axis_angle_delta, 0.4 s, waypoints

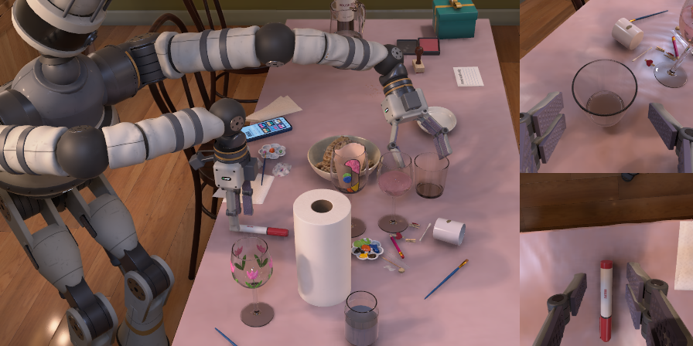R 393 148 43, 0 0 -100, -51 86 0, 44. L 583 517 68, 66 -33 -67, -44 -90 0, 92. Camera 1256 -558 920, -61 55 -57, 70 71 -7

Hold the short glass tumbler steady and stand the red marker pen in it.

right position: 0.0 0.0 -1.8; rotation: 0.86 -0.50 0.00 0.5
left position: 2.8 -1.3 -2.8; rotation: -0.11 -0.92 0.38 0.4
